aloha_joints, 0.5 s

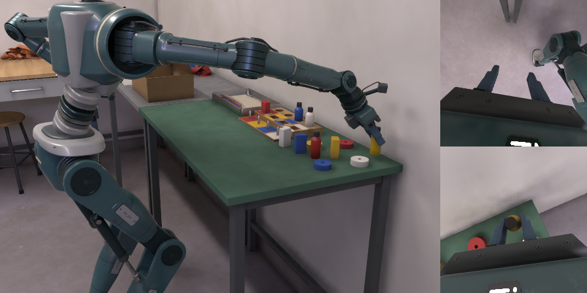R joints 84 52 -106 51 -97 40 30, 649 -543 843, 53 -22 -82, -38 -92 0, 29. L joints 87 116 -147 132 41 -44 17, 128 396 702, 8 -3 -100, -31 -95 0, 60. Torso joints 351. Base. Camera -447 -1420 1305, 51 79 -34, 84 -54 -1
[1.518, 2.027, -2.559, 2.305, 0.712, -0.772, 0.298, 0.55, 1.473, 0.916, -1.846, 0.885, -1.694, 0.697, 0.522, 0.26, 0.351, 0.000, 0.000, 0.000]

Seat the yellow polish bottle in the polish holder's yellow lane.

[1.522, 2.023, -2.565, 2.302, 0.708, -0.769, 0.302, 0.55, 1.649, 0.960, -1.891, 1.155, -1.803, 0.845, 0.692, 0.23, 0.353, 0.000, 0.000, 0.000]
